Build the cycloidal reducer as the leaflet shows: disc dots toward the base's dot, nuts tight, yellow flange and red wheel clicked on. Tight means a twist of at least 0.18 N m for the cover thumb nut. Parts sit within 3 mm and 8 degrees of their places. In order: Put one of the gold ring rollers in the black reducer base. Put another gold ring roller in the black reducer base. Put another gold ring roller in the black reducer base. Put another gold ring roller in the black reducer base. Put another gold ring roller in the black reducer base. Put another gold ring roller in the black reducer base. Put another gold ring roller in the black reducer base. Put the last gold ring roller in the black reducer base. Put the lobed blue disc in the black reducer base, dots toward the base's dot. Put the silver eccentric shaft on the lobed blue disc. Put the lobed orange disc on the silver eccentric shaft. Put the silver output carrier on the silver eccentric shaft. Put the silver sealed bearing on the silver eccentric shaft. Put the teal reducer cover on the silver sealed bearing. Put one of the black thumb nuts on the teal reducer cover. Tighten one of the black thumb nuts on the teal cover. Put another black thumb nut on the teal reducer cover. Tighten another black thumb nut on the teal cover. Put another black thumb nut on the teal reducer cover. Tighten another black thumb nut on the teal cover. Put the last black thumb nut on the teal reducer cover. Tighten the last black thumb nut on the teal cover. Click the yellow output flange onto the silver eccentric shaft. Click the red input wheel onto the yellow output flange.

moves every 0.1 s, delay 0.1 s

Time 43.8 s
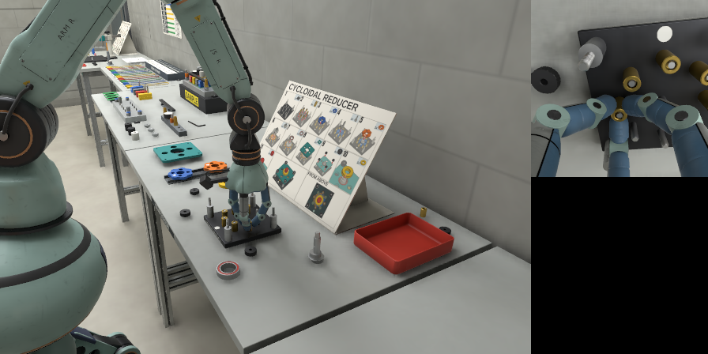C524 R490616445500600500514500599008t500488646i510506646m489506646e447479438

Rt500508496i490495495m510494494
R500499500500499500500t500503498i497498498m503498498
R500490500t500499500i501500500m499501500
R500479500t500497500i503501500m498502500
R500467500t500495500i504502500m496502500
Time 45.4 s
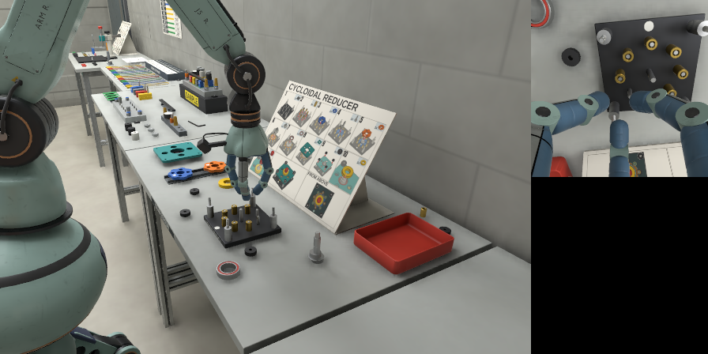C524 R490596445500600500513500599022t500481646i517510647m483509646e433470435

B521489500
B534483500
B543478500
B547476500
B544478500
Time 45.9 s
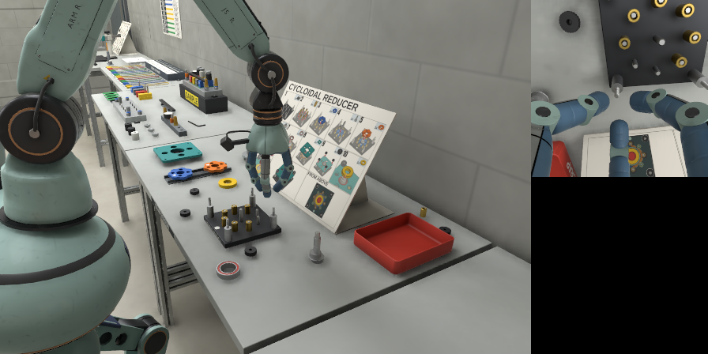C524 R504596450500600500513500599022t500481646i517510647m483509646e447470439

B536482500
B524488500
B510495500
hold
hold
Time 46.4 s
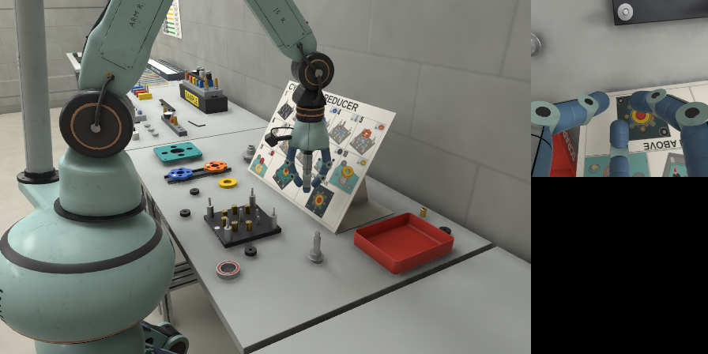C524 R523597455500600499513501599022t500481646i517510647m483509646e466470445

hold
hold
hold
hold
hold
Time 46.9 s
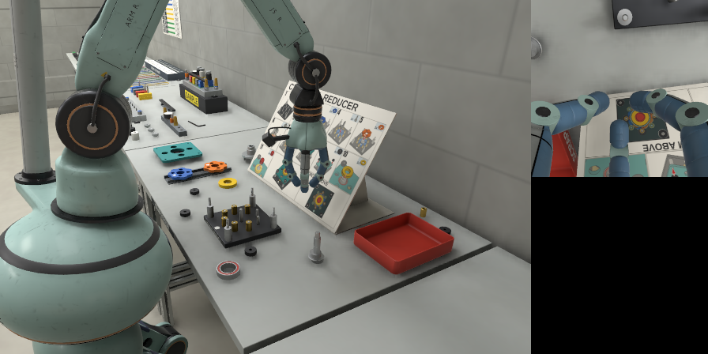C524 R522597455500600500513500599022t500481646i517510647m483509646e465470444

R504492498500498500500
R511484494501494500500
R526485485502487499500
R540492478502479498500
R551499474503474498500
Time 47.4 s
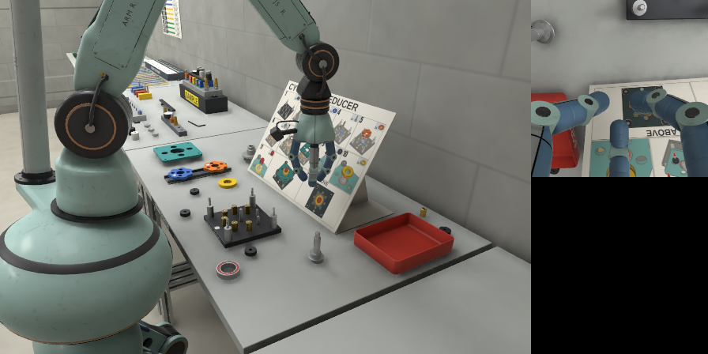C524 R528591452501600501502499600022t500481646i517510647m483509646e465469442

R556503475503471497500
R559504482503469495500
R559504492503468494500
R559505506502467494500
R557505519502467494500
